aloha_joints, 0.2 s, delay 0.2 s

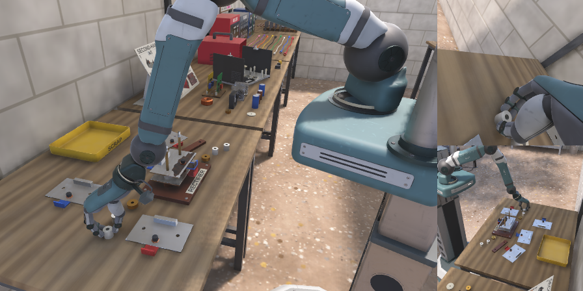R joints -42 61 101 -19 -4, 480 392 22, 3 -3 -100, 71 70 0, 13, tips 15 32 124, 24 61 125, 6 59 125. Torso joints 764. Base. Camera -27 687 552, 48 -73 -49, -83 -56 2
[-0.728, 1.072, 1.758, -0.336, -0.065, 0.14, 0.015, 0.032, 0.124, 0.024, 0.061, 0.125, 0.006, 0.059, 0.125, 0.764, 0.000, 0.000, 0.000]

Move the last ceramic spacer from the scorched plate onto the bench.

[-0.728, 1.071, 1.759, -0.337, -0.065, 0.18, 0.015, 0.028, 0.124, 0.024, 0.063, 0.125, 0.006, 0.061, 0.125, 0.763, 0.000, 0.000, 0.000]
